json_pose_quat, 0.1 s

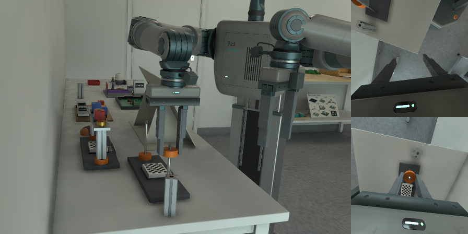R 709 79 135, 1 0 -100, 80 -60 1, 39. L 609 313 197, 0 0 -100, -99 17 0, 94. Base. Camera 1401 563 427, -80 -55 -24, -57 82 5
{"right": {"position": [0.709, 0.079, 0.135], "rotation": [0.001, 0.894, 0.448, 0.004], "gripper": 0.039}, "left": {"position": [0.609, 0.313, 0.197], "rotation": [0.000, 0.645, -0.764, 0.000], "gripper": 0.094}, "base": [0.000, 0.000, 0.000]}

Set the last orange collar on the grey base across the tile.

{"right": {"position": [0.707, 0.078, 0.084], "rotation": [0.001, 0.894, 0.448, 0.000], "gripper": 0.030}, "left": {"rotation": [0.000, 0.645, -0.764, -0.001]}}
